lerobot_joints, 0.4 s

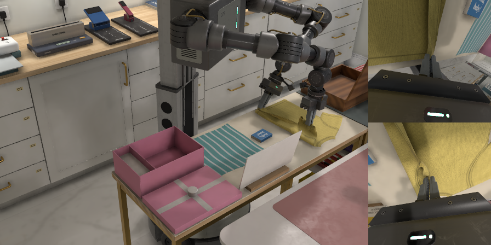R joints 88 -10 -117 68 -70 9 13, 519 9 52, -4 -8 -100, 40 91 -9, 4. L joints 73 30 -113 126 -39 -15 -33, 286 60 37, -22 -51 -83, -33 -76 56, 3. Torso joints 770. Base. Camera 859 -1616 1053, -43 73 -54, 87 50 -1
{"right_j1.pos": 88.1, "right_j2.pos": -10.3, "right_j3.pos": -116.5, "right_j4.pos": 67.7, "right_j5.pos": -69.8, "right_j6.pos": 9.1, "right_j7.pos": 13.1, "right_grip.pos": 4, "left_j1.pos": 72.8, "left_j2.pos": 30.1, "left_j3.pos": -113.1, "left_j4.pos": 125.9, "left_j5.pos": -39.2, "left_j6.pos": -15.2, "left_j7.pos": -32.8, "left_grip.pos": 3, "t1.pos": 770.4, "forward.pos": 0.0, "left.pos": 0.0, "turn_left.pos": 0.0}

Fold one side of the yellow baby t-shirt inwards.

{"right_j1.pos": 85.9, "right_j2.pos": -12.9, "right_j3.pos": -118.4, "right_j4.pos": 62.1, "right_j5.pos": -68.9, "right_j6.pos": 9.8, "right_j7.pos": 11.0, "right_grip.pos": 6, "left_j1.pos": 70.4, "left_j2.pos": 32.9, "left_j3.pos": -112.7, "left_j4.pos": 123.6, "left_j5.pos": -36.0, "left_j6.pos": -11.5, "left_j7.pos": -38.3, "left_grip.pos": 0, "t1.pos": 770.4, "forward.pos": 0.1, "left.pos": 0.0, "turn_left.pos": 0.0}
